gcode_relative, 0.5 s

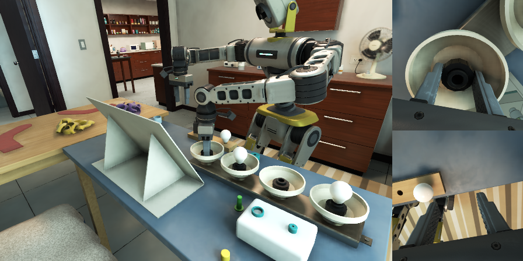R 419 -200 173, 0 0 -100, 33 -94 0, 53. L 476 118 66, 0 0 -100, 59 81 0, 42. Base. Camera 824 706 450, -42 -81 -40, -88 48 -4

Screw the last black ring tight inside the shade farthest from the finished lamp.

T2 G91 G1 X0.3 Y0.5 Z0.0 A0.1 B0.1 C19.2 S56.8
